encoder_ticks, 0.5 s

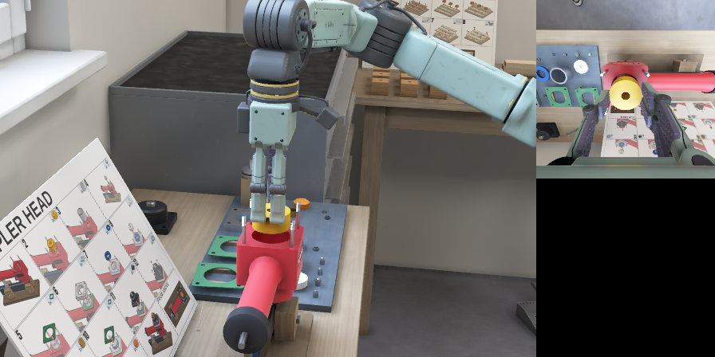R joints 31 111 -82 88 -69 98 -105, 734 152 201, 0 0 -100, 26 97 0, 49. Torso joints 600. Base. Camera 869 1217 628, -11 -93 -34, -99 11 3
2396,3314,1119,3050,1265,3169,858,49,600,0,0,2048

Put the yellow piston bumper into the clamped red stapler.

2399,3306,1113,3058,1259,3160,860,40,600,0,0,2048
